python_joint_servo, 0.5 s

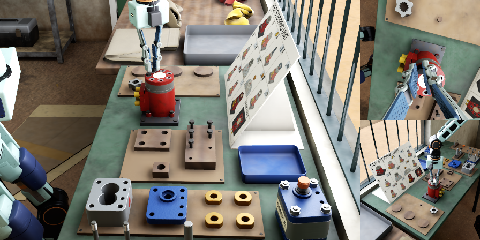R joints 5 27 20 112 -13 43 -82, 471 85 969, 0 0 -100, 97 25 0, 12. Torso joints 401. Base. Camera 314 -1096 1527, 16 83 -53, 98 -21 -2
arm.servo_j([0.090, 0.472, 0.344, 1.951, -0.231, 0.754, -1.433])
arm.gripper.move(0.012)
torso.move(0.401)
base.move(0.000, 0.000, 0.000)

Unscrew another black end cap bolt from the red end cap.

arm.servo_j([0.070, 0.470, 0.317, 1.948, -0.212, 0.754, -1.350])
arm.gripper.move(0.027)
